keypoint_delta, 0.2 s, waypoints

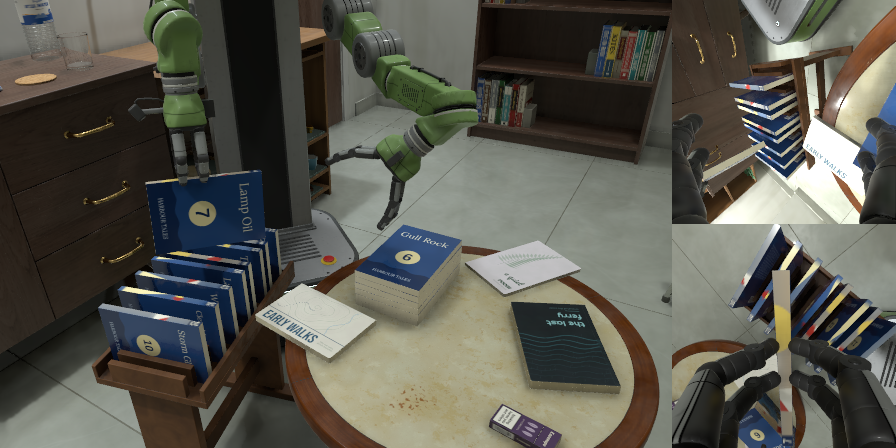R -277 405 923, 0 99 -15, -35 14 92, 8, tips 18 -11 145, 18 12 145, -18 12 145, -18 -11 145. L 27 492 1013, -71 69 12, 60 69 -41, 126, tips 19 83 141, 18 -83 141, -18 -83 141, -18 83 141. Base. Camera 1150, -2 49 87, 100 4 0

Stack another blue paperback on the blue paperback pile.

R523492524510497499507497480t500522488i500468482m500468482r500530483 L490500505462486508491459497t500500500r500500500 B500500500
